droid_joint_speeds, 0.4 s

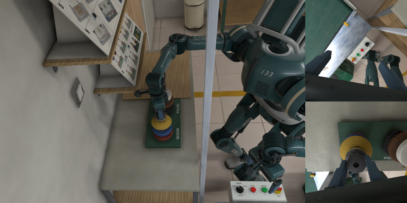R joints 99 19 -90 69 -82 96 64, 550 -91 995, -1 0 -100, -24 -97 0, 40. L joints -14 109 24 120 110 -89 36, 349 361 1012, 0 0 -100, 0 -100 0, 110. Torso joints 347. Base. Camera 768 636 1906, -17 -65 -74, -92 38 -12

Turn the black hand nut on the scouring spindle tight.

[0.00, 0.01, 0.01, 0.01, 0.00, 0.00, -0.04, 0.51, 0.00, 0.00, 0.00, 0.00, 0.00, 0.00, 0.00, 0.00, 0.000, 0.000, 0.000, 0.000]
